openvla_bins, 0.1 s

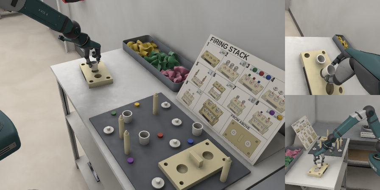R -229 -153 1267, 0 81 59, 60 -47 65, 19, tips 14 21 124, 15 67 125, 6 45 62. Base. Camera 688, 0 -81 -59

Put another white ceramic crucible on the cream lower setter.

128 132 131 128 128 128 12 128 128 128 128 128 128 128 128 128 128 128 128
